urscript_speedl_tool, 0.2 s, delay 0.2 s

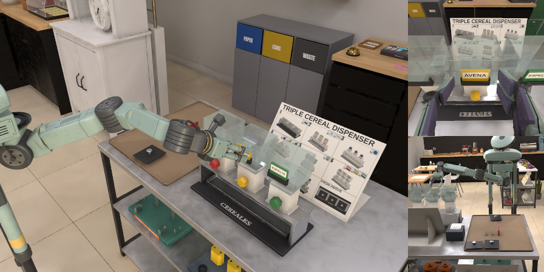R 95 583 837, 63 53 57, 67 0 -74, 72. Base. Camera 892, 0 54 84, 100 0 0

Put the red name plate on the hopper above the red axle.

speedl(in_tool([0.049, -0.124, -0.092, -0.38, -0.08, 0.23]), a=5)
rq_move(96)
set_base([0.000, 0.000, 0.00])
